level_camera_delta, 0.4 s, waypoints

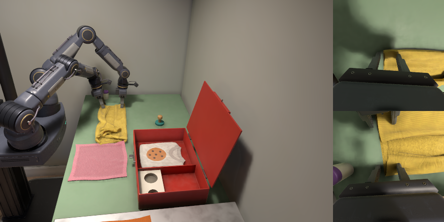R -360 798 1379, 27 96 -4, 14 -9 -99, 47. L -242 799 1401, -5 99 -10, 17 -9 -98, 45. Base. Camera 815, 4 51 86, 100 -7 0

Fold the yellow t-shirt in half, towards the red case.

R500500497500500500490 L501501497500500499491 B500500500
